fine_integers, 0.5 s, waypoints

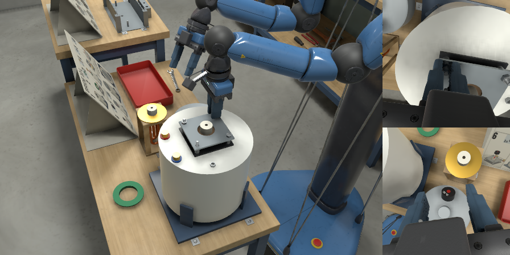R 464 -322 1013, 51 15 -85, 28 -96 0, 56. L 485 -102 1005, 0 0 -100, 15 99 0, 13. Base. Camera 955 526 1691, -38 -61 -69, -85 52 1
46411,-32228,101312,-29156,-4175,-8382,5556,48493,-10188,100494,2429,31320,6,1252,0,0,0

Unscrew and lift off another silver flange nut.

46406,-32215,101322,-29157,-4177,-8384,5556,48517,-10194,100464,-4145,31198,61,0,0,4,1
